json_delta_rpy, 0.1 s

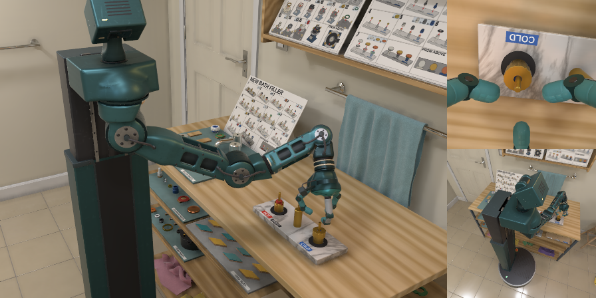R 328 501 112, 0 0 -100, -92 40 0, 48, tips 0 -33 136, 28 16 136, -28 16 136. Base. Camera 1197 -385 899, -77 48 -42, 52 85 1

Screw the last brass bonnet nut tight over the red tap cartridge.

{"arm": {"position": {"x": -11.3, "y": 2.3, "z": 4.7}, "rotation": {"roll": 0.0, "pitch": 0.0, "yaw": 4.1}}}
